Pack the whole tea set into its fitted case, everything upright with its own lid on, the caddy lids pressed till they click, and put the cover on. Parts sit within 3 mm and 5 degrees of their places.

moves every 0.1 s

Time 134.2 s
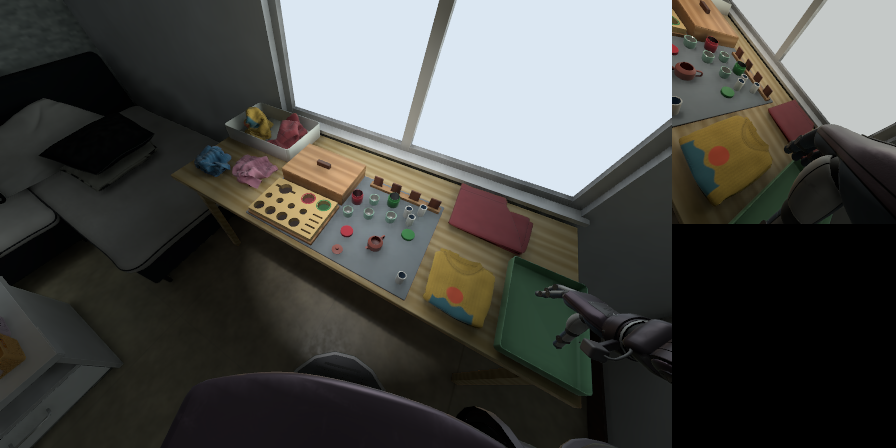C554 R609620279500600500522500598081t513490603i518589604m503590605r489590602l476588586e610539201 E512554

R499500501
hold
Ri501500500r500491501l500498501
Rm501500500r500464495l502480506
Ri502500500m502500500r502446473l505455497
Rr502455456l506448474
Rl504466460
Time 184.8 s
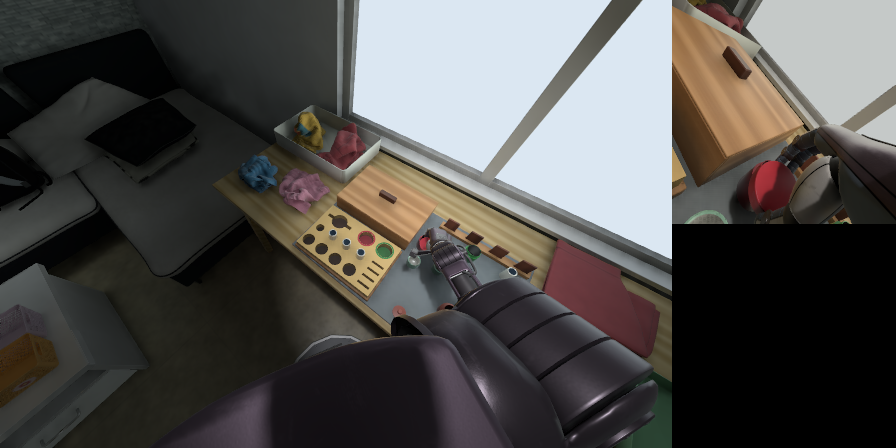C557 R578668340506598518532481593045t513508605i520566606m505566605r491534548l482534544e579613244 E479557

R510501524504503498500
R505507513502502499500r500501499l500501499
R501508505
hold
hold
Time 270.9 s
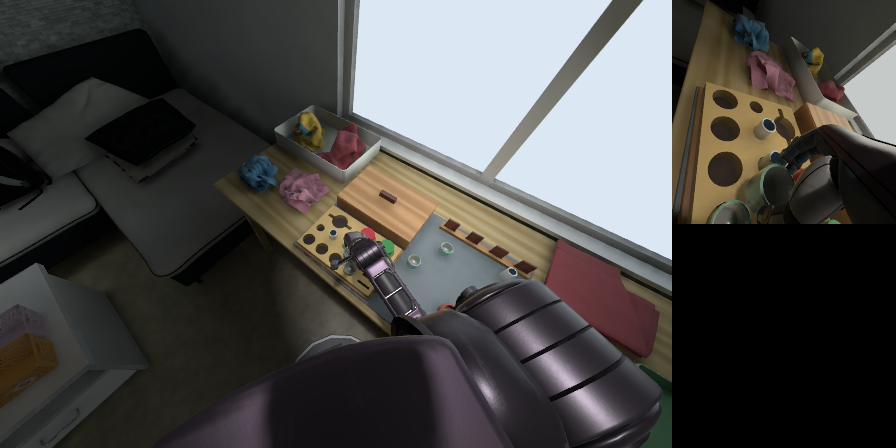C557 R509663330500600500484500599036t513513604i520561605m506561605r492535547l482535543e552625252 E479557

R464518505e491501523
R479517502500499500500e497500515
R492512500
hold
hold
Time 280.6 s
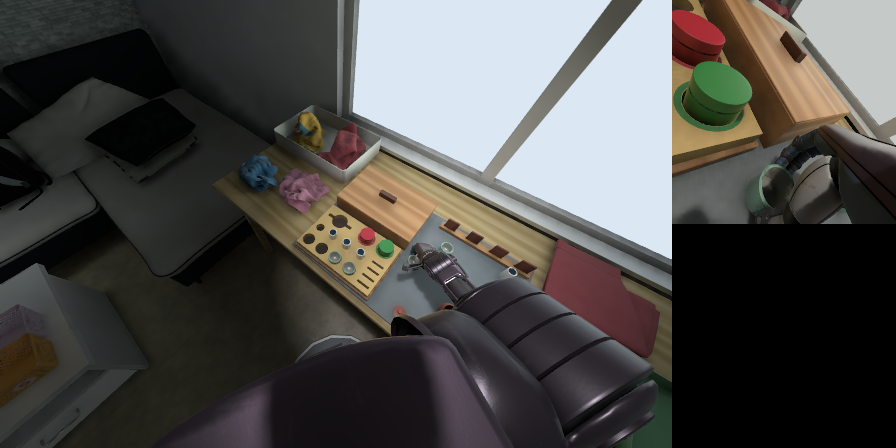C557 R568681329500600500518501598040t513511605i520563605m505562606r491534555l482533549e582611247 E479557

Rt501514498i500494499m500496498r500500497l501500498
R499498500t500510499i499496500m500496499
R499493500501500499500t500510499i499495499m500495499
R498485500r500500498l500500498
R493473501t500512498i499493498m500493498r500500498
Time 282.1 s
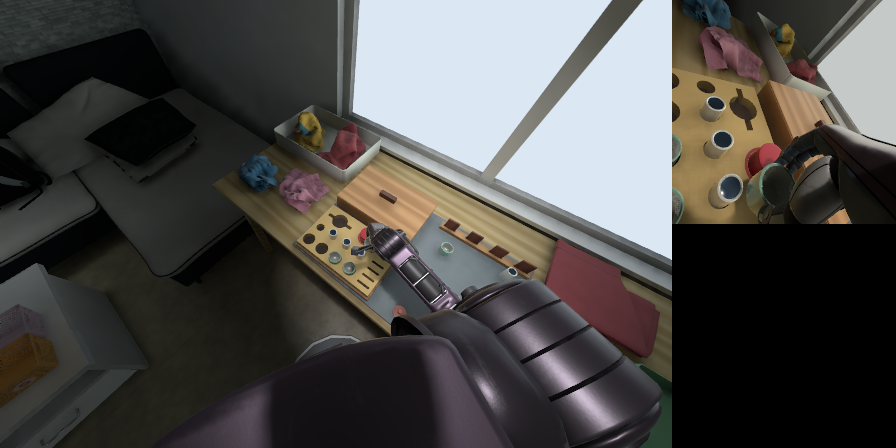C557 R526659336501600501500499600036t513514604i520562606m506562605r492535548l482535543e569618258 E479557

R443501507499493500500t502516497r500501499
R443501507500493501500
R444503507500493501500
R445507507500493500500
R448511506500493500500
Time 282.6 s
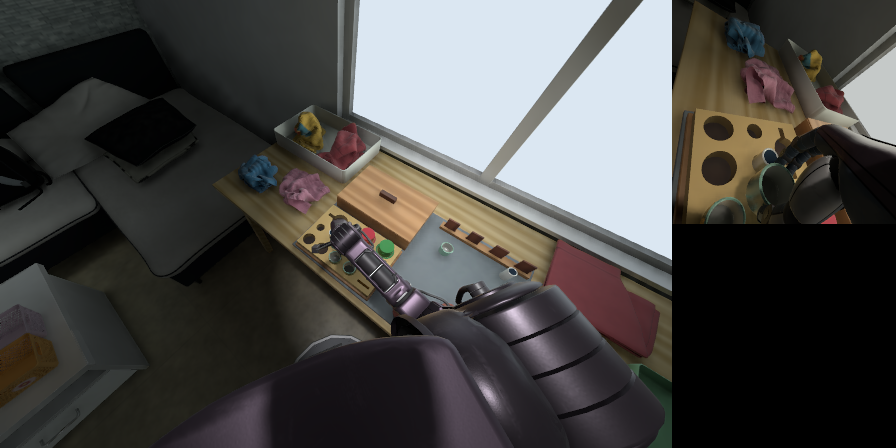C557 R498661340501600500488500599036t513514604i520562606m506562605r492536547l482535542e550624267 E479557

R457516505500495500500e472501514
R468519504500496501500e484498514
R483518502e495498511
R494514500e501498506
R499508499e503499502
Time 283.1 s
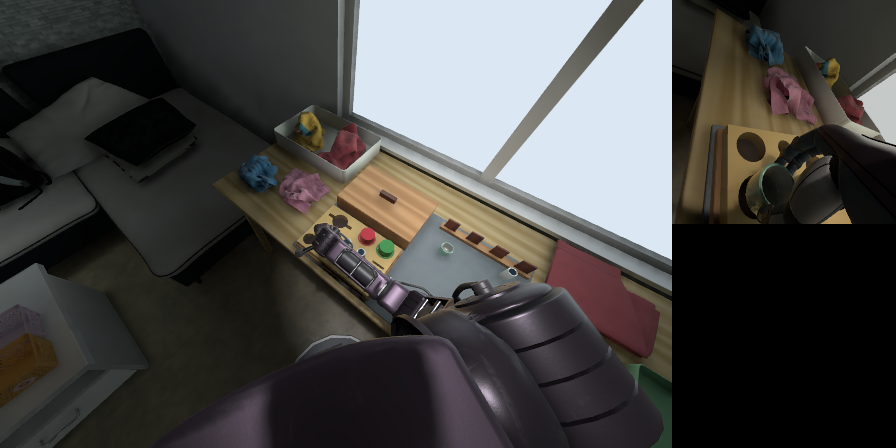C557 R488669341500600500483500599036t513513604i520562606m506562605r492536547l482535542e542624273 E479557

R499502499501500500500
R499500499
hold
hold
R500501501499500501500
R500502502
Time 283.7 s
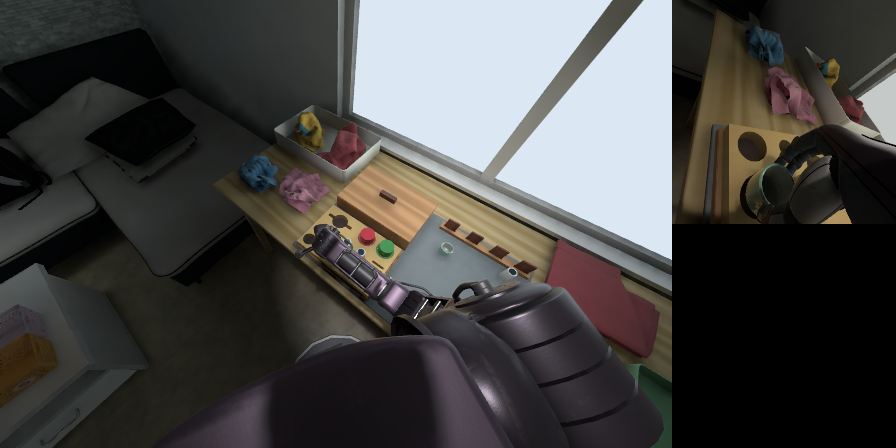C557 R488670341500600500483500599036t513513604i520562606m506562605r492536547l482535542e543623273 E479557

R500503502499500501500
R500505501
R500505500
R499505499
R499505499
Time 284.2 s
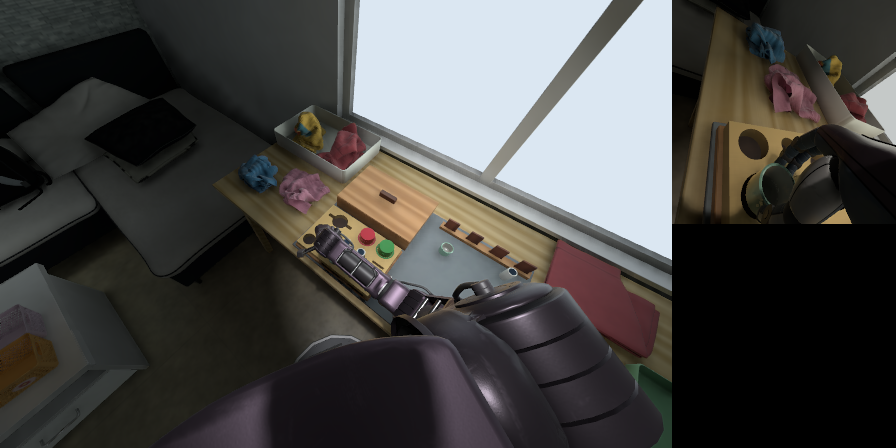C557 R488672342499600499483500599036t513514604i520562606m506562605r492536547l482535542e543623273 E479557

R499505499
R499505500
R499506500
R499506500
R499505499
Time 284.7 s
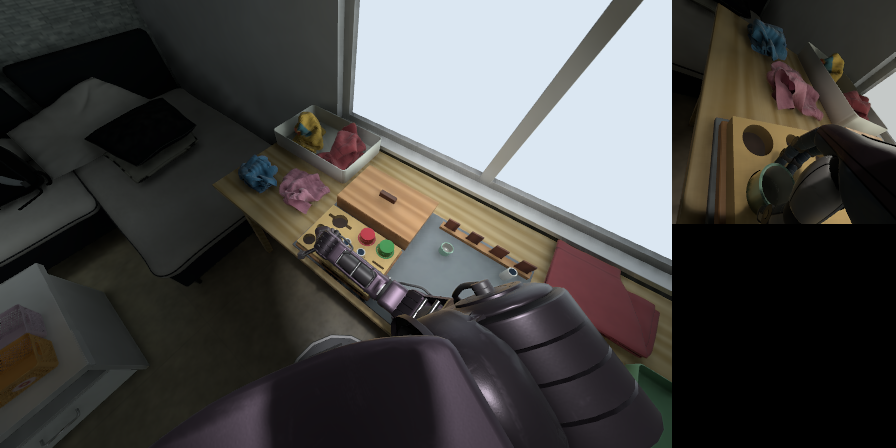C557 R488675342499600499483501599036t513514604i520562606m506562605r492536547l482535542e542624273 E479557

R499505499
R499505499
R499504500
hold
hold
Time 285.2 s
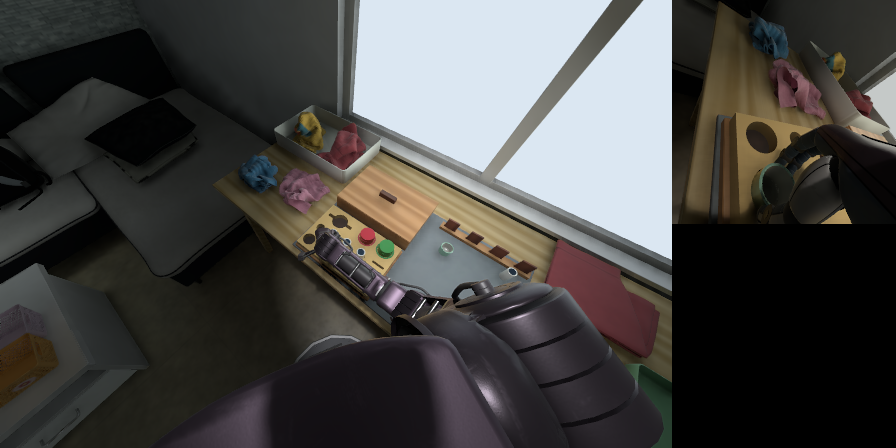C557 R488677342499600499483500599036t513513604i520562606m506561605r492536547l482535542e541624273 E479557

R500500499t501514498m499493498
Rt500506499i499497499m500497499
R499500500t500499500i500501500m500501500
Rt500497500i500503500m501503500
Rt500496500i500505500m500505500
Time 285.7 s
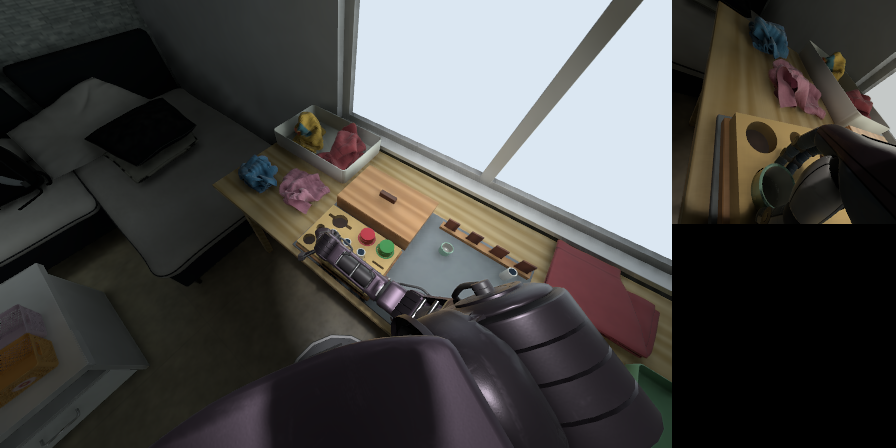C557 R488677342499600499483500599040t513511604i520564605m506564605r492536547l482535542e541624273 E479557

Rt500490500i500513500m500513500r500500501l500499501
Rt500492500i500511500m500511500r500498505l500498505
Rt500495500i500507500m500507500r500499504l500499503
Rl501498503
Rt500501500r500498503l501499504
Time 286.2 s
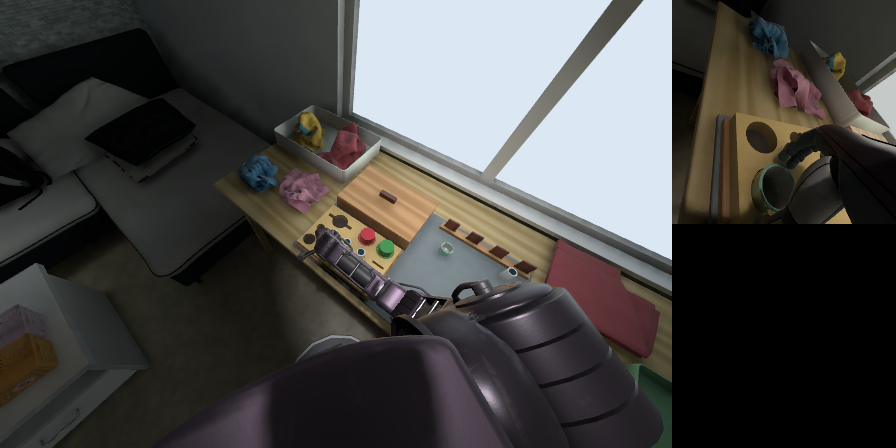C557 R488677342499600499483500599059t513503604i520575606m506575605r492535551l482533546e541624273 E479557

Rr500498503
hold
Rr500500502
R499495499
R500489499501500499500
R505480500501500498500r500501501
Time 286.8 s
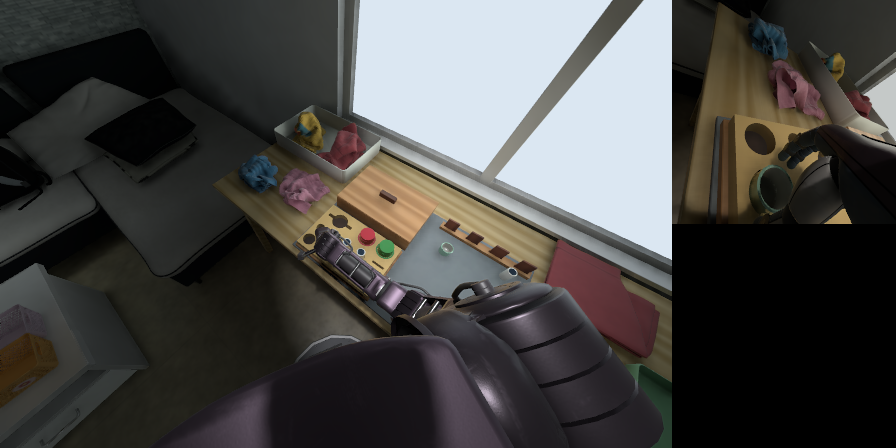C557 R488675342499600500483500599058t513504604i520575606m506575605r492533555l482533550e542624273 E479557

R512472500
R526474500500501500500
R541483499500502500500
R553492499500503500500e544492493
R556496499
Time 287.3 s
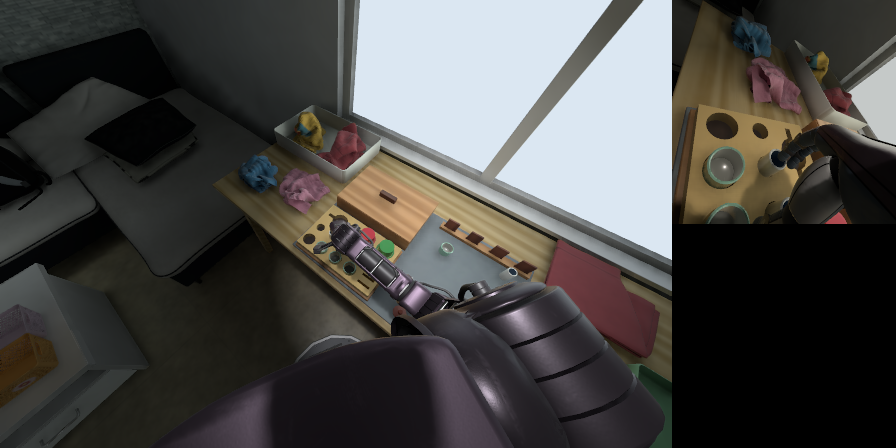C557 R503666342500600500486500599058t513504604i520575606m506575605r492534556l482533550e555622271 E479557

R557498500500502500500
R557498500500503500500
R558498500500503499500
R558498500500503499500
R558498500500503500500
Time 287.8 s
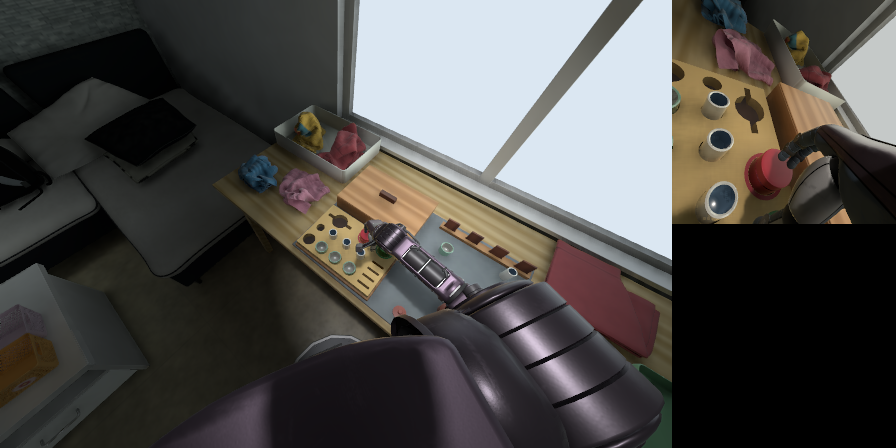C557 R532665342500600500490500599058t513504604i520575606m506575605r492534556l482533550e576613266 E479557

R558499500500503500500
R557499500
R557499500499502500500
R557499500500503500500e530469497
R557500500500503499500
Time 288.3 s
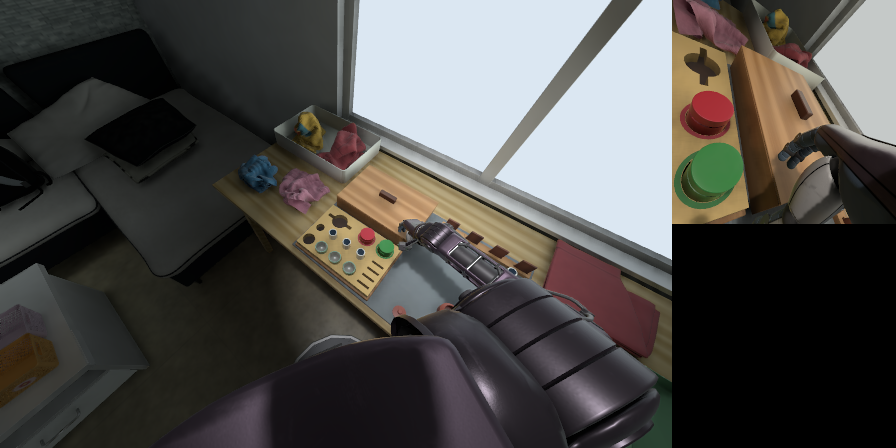C557 R561664341499600500494500600058t513504604i520575606m506575605r492534556l482533550e593600262 E479557

R557503500500503499500
R557507500500503500500
R556510500500503500500
R555512500
R548514500500502499500
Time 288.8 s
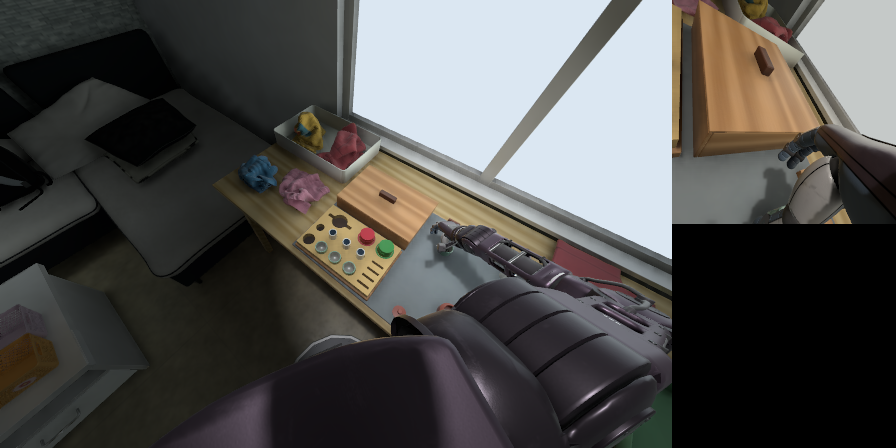C557 R589668341499600500498500600058t513504604i520575606m506575605r492534556l482533550e602587264 E479557

R539516500500502499500
R525517500
R512515500500501499500
R503511500
hold
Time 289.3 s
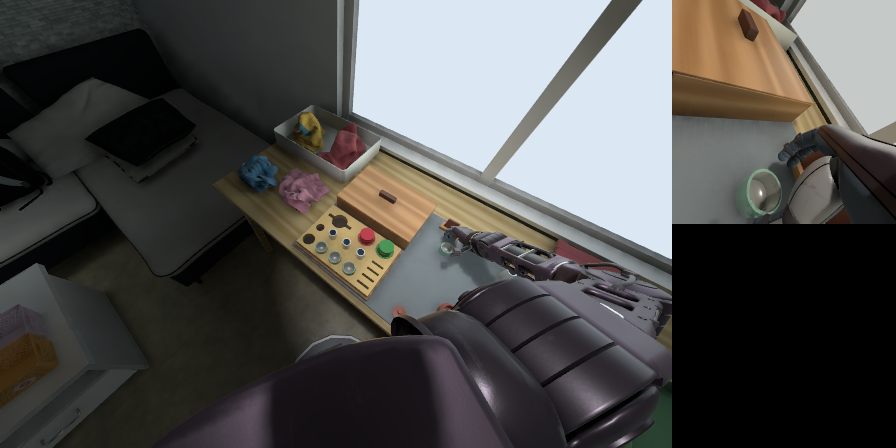C557 R601676341500600500501500600058t513504604i520575606m506575605r492534556l482533550e601585270 E479557

hold
hold
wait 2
R497499499
R497499498
hold
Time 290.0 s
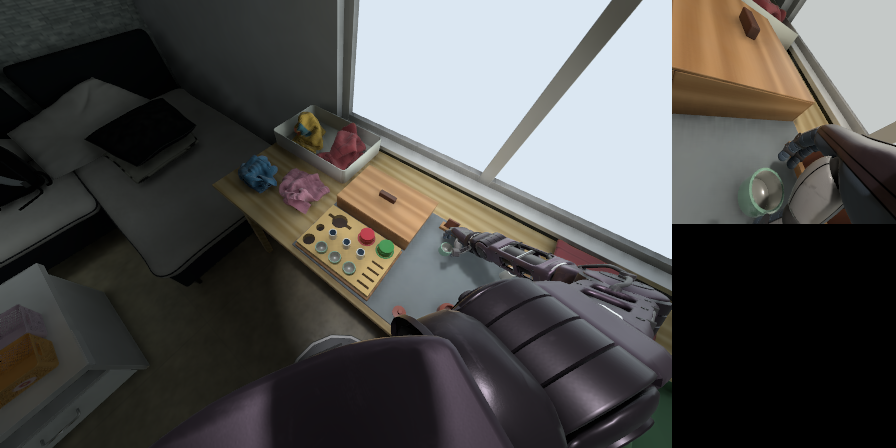C557 R600676341500600500501500600058t513504604i520575606m506575605r492534556l482533550e601586270 E479557

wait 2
R498500500
R498502500
R498504499
R498505499
R498506499
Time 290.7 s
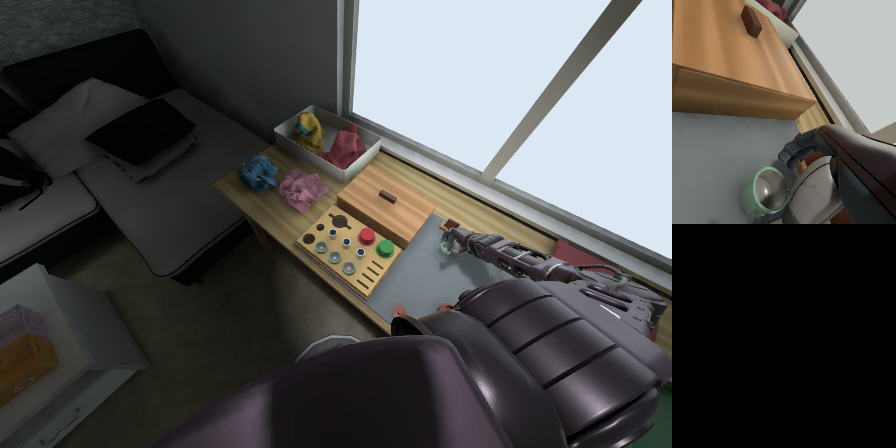C557 R600678341500600500501500600058t513504604i520575606m506575605r492534556l482533550e600587270 E479557

R498505500
R498505500
R499505499500500500500
R499504499
hold
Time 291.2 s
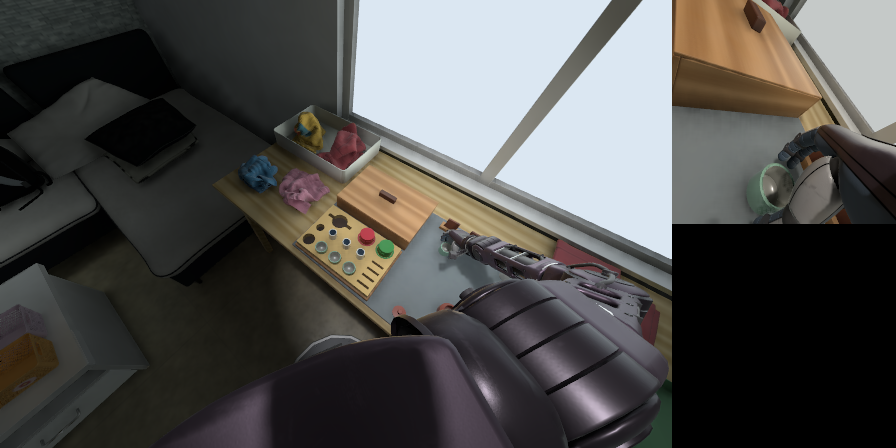C557 R600680341500600500501500600058t513504604i520575606m506575605r492534556l482533550e599589271 E479557

hold
hold
Rt500505500i500496500m500495500
hold
Rt500505500i500496500m500495500
Rt500505500i500496500m500495500
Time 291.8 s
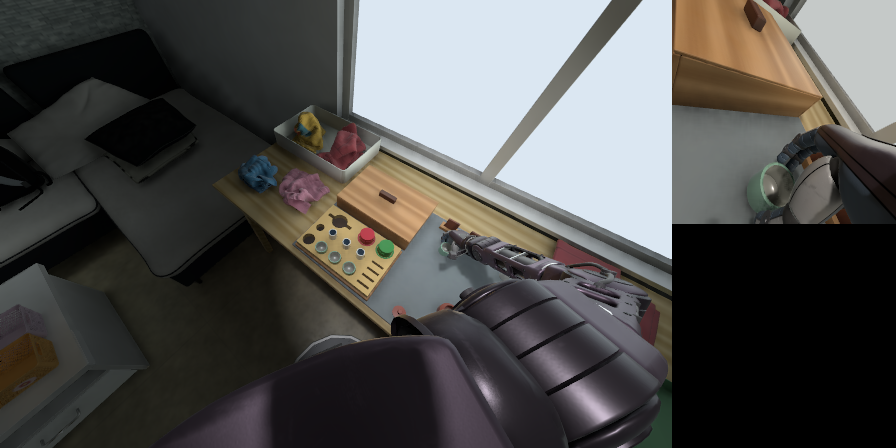C557 R600681341500600500501500600049t513509605i520571606m506569605r492534556l482533550e599589272 E479557

Ri500496500m500495500
Rt499504500i500495500m500495500
Rt499504500i500495500m500495500
Rt500504500i500495500m500495500
Rt500499500i500494500m500499500
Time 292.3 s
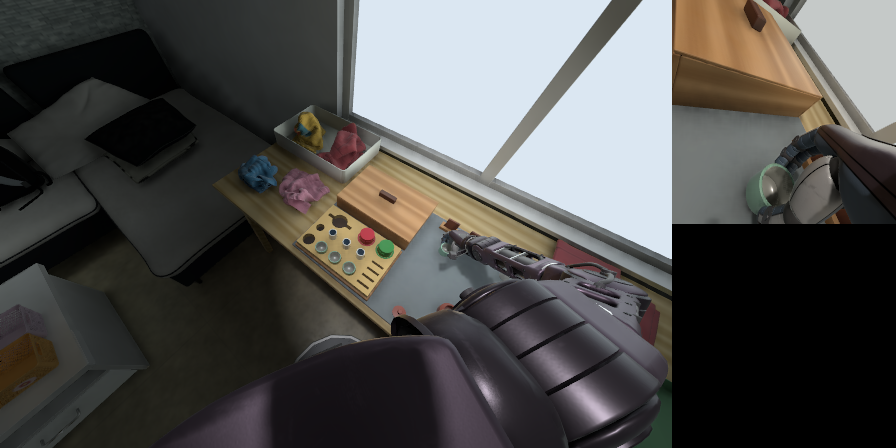C557 R600681341500600500501500600039t513513605i520564606m506564606r492534556l482533550e599589272 E479557

Ri500494500
Rt500503499i499498499m500498499
Rt501511499i499498499m500495499r500500499l500500499
Rt501512499r500500497l500500498
R498494499t501509499
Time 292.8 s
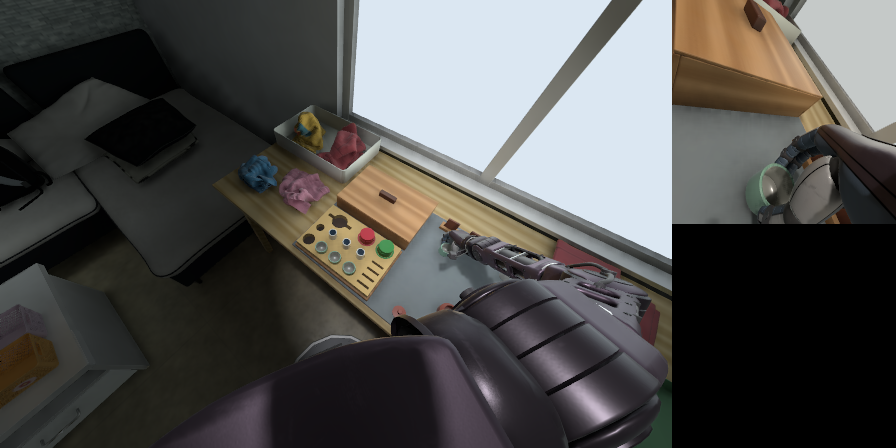C557 R600680341500600500501500600037t513513604i520563605m506563605r492534554l482533549e599589272 E479557

R495487499t500509499i500495500m500495499l501500498
R486479500t500510498i500494499m499494498r500500498l501501498
R474473501r500500498
R462469502t501511498r500500498l500500498
R454467503t501512498r500500498l500500498
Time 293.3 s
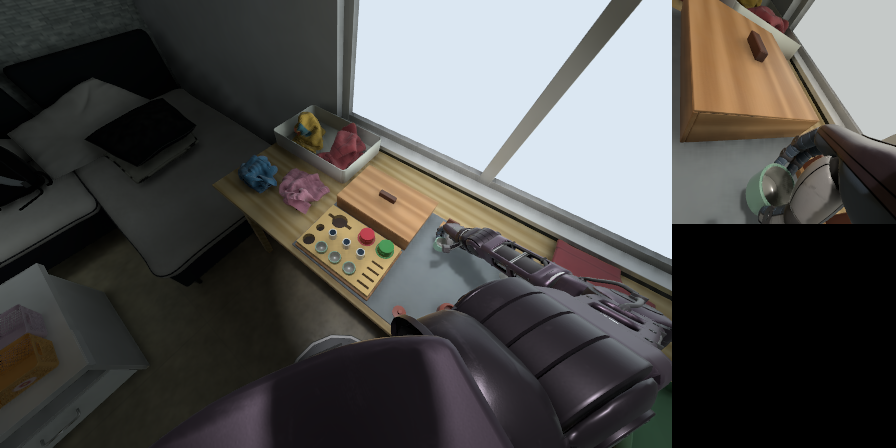C557 R589669342500600500501500600036t512513604i521562605m505562605r492534551l483533546e600589264 E479557

R450467503t501514498i499494499m500494498r500500498
R449470504t501515498i499493499m500493498r499500498l500500498
R446479504r499501498l500501499
R443488505l500501499
R441495504
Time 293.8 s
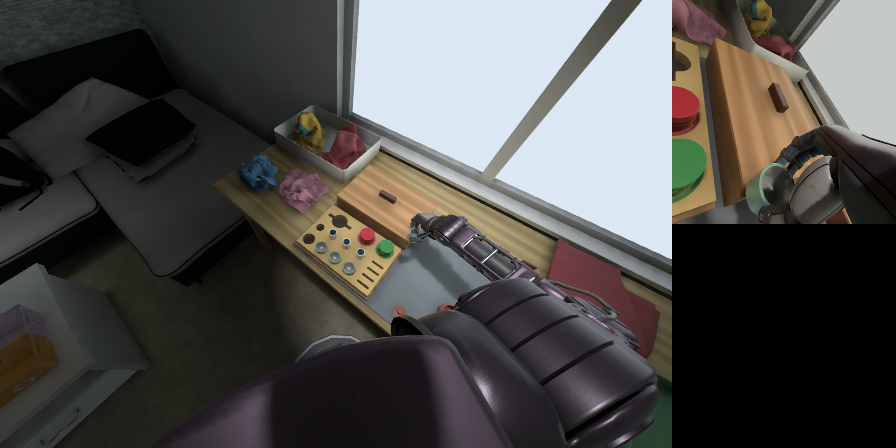C557 R563658344501600500501500600036t512514604i520562605m505562605r491534548l482534544e595597262 E479557

R441498504
R441500504e469527515
R441501504500500501500r500501499l500501499
R441501504
R441501504
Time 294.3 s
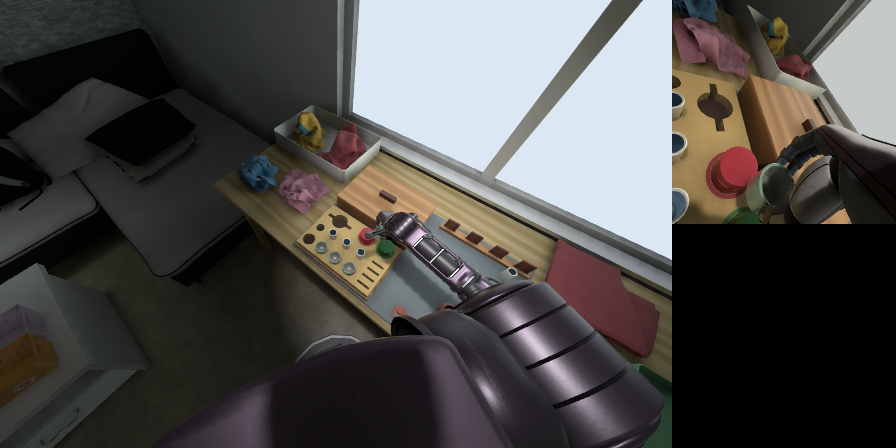C557 R534658346500600500501500600036t512514604i520562605m505562605r491535547l482535543e579611269 E479557

R440501504
R441501504
R440501504
R441501504
R441501503
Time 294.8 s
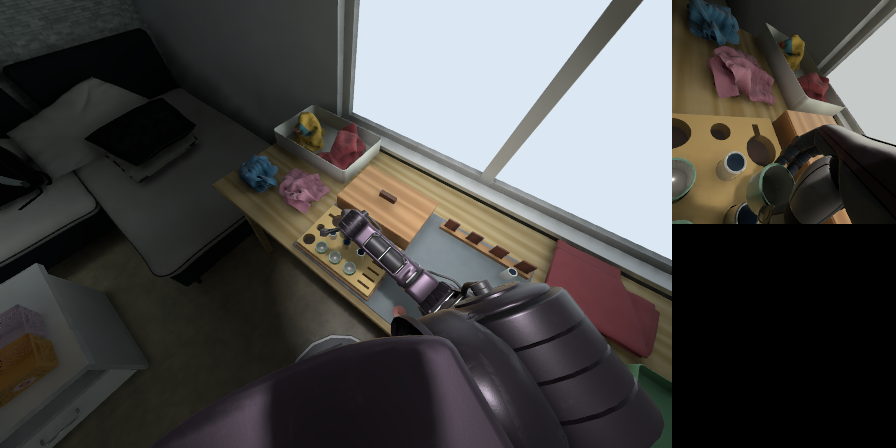C557 R506659349500600500501500600036t512514604i520562605m505562605r491535547l482535543e556620276 E479557

R441502503
R441505504e453501514
R444510504
R452515503
R463519501
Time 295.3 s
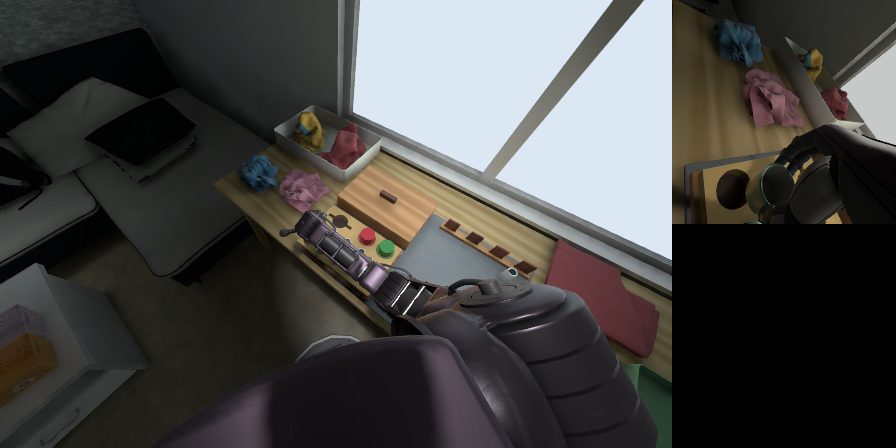C557 R480664351500600500501500600036t512514604i520562605m505562605r491535547l482535543e533621282 E479557

R478519500
R490516499
R498509500
hold
hold
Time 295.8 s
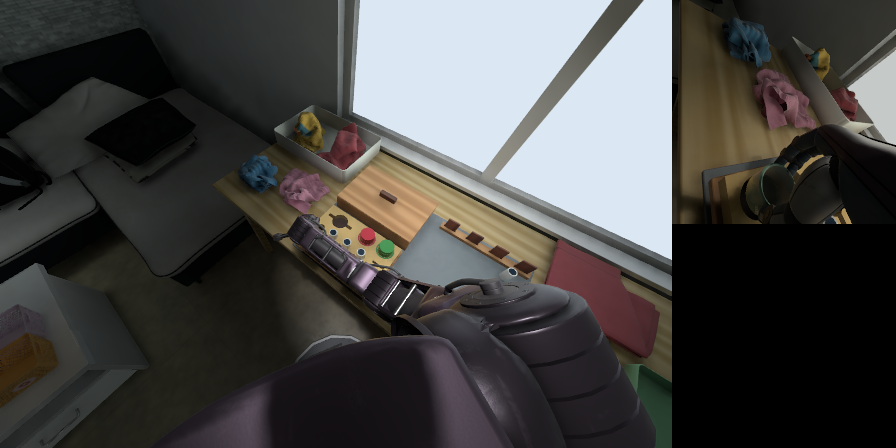C557 R475670351500600500501500600036t512514604i520562605m505562605r491535547l482535543e527620283 E479557

R500500499
hold
hold
hold
R501499499
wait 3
R499500500
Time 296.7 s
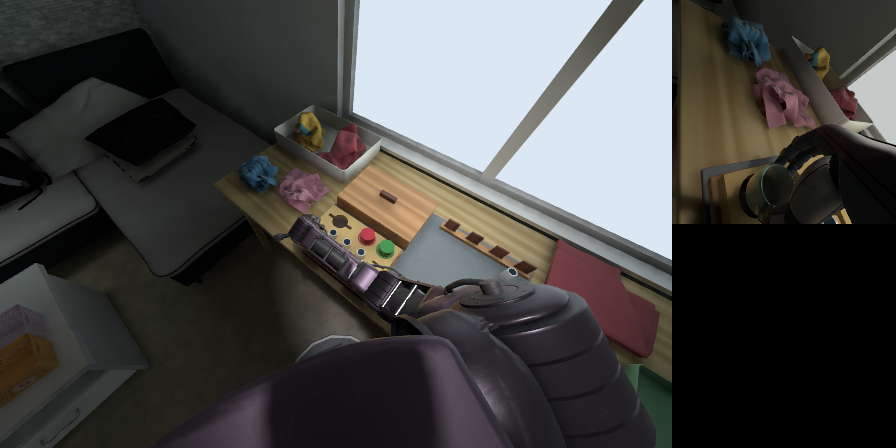C557 R476670351500600500501500600036t512514604i520562605m505562605r491535547l482535543e527620283 E479557

R500502501
R500503501499500500500
R500504501i498492498m501493498r500501499
R499504500
R499505499
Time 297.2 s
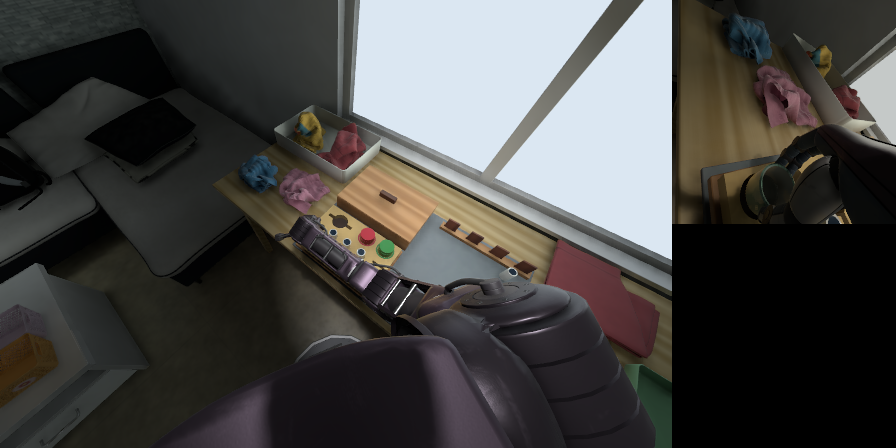C557 R476672351499600499501501600036t512514604i520562605m505562605r492536547l482535543e527620283 E479557

R500505499
R500505499
R500506499
R499506499
R499505499
